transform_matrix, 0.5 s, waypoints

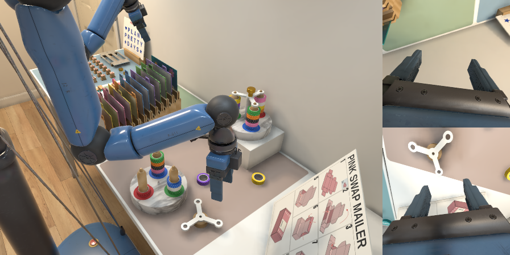R 344 -427 998, -1 -12 -99, 89 45 -6, 66. L 574 349 1166, 44 11 -89, 36 89 29, 94. Base. Camera -50 -795 1573, 50 64 -58, 79 -61 1
right matrix: -0.450 0.893 -0.010 0.344 0.888 0.446 -0.116 -0.427 -0.099 -0.061 -0.993 0.998; gripper: 0.066
left matrix: -0.826 0.356 0.437 0.574 0.443 0.889 0.114 0.349 -0.348 0.288 -0.892 1.166; gripper: 0.094
base: 0.000 0.000 0.000

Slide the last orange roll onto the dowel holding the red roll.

right matrix: -0.750 0.661 0.006 0.456 0.660 0.749 -0.060 -0.264 -0.044 -0.041 -0.998 0.989
left matrix: -0.826 0.356 0.437 0.574 0.443 0.889 0.113 0.349 -0.349 0.287 -0.892 1.166
